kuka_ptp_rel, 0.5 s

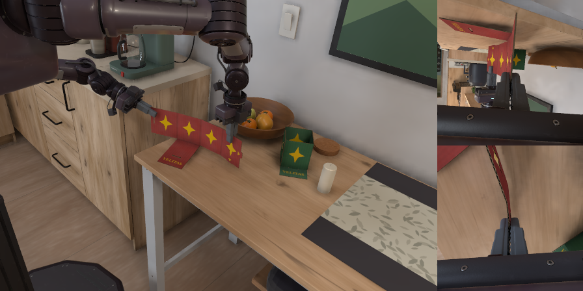R joints 92 50 -122 79 -60 6 -134, 518 -358 924, 0 -1 -100, 96 -27 1, 2. L joints 17 24 -40 81 -41 6 16, 489 -56 919, 27 -90 -34, 96 29 0, 2. Torso joints 852. Base. Camera -316 -830 1515, 71 44 -55, 56 -82 7

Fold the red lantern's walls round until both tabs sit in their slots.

R: PTP_REL {A1 -4.10, A2 6.93, A3 7.09, A4 11.62, A5 -3.48, A6 -7.98, A7 39.47}
R: GRIP(0.0)
L: PTP_REL {A1 -8.06, A2 -0.53, A3 1.69, A4 7.07, A5 9.18, A6 -5.98, A7 0.07}
L: GRIP(0.2)
